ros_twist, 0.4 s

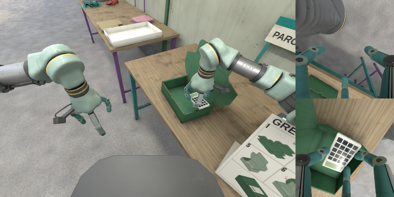R 509 -227 129, 1 -3 -100, -34 94 -3, 56, tips 0 -48 148, 24 20 146, -22 20 146. L 368 186 170, -5 -9 -99, 0 100 -9, 100, tips 0 58 147, 50 -29 147, -50 -28 147. Base. Head 0 48. Camera 104 0 589, 67 0 -75, 0 -100 0

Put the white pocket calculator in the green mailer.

right_twist: {linear: {x: 0.154, y: 0.041, z: -0.108}, angular: {x: 0.05, y: 0.03, z: 0.02}}
right_gripper: {position: 0.041}
right_thumb: {thumb_x: 0.000, thumb_y: 0.000, thumb_z: 0.000}
right_index: {index_x: 0.000, index_y: 0.000, index_z: 0.000}
right_middle: {middle_x: 0.000, middle_y: 0.000, middle_z: 0.000}
left_twist: {linear: {x: 0.001, y: 0.001, z: 0.000}, angular: {x: 0.00, y: 0.00, z: 0.00}}
left_gripper: {position: 0.100}
left_thumb: {thumb_x: 0.000, thumb_y: 0.000, thumb_z: 0.000}
left_index: {index_x: 0.000, index_y: 0.000, index_z: 0.000}
left_middle: {middle_x: 0.000, middle_y: 0.000, middle_z: 0.000}
cmd_vel: {linear: {x: 0.000, y: 0.000}, angular: {z: -0.002}}
head: {pan: 0.00, tilt: 0.00}
